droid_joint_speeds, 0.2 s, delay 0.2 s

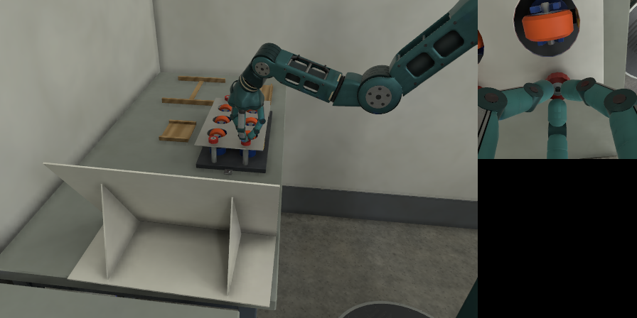R joints -33 32 73 -18 -69 -153, 545 263 116, 0 0 -100, -99 -12 0, 9, tips 0 -13 152, 11 6 152, -11 7 153. Torso joints 810. Base. Camera -176 830 632, 67 -50 -55, -60 -80 1

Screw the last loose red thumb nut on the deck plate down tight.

[-0.22, 0.32, -0.64, -1.18, -0.47, 2.05, 0.93, 0.000, 0.000, 0.000, 0.000, 0.000, 0.000, 0.000, 0.000, 0.000, -0.001, 0.000, 0.000, 0.00]
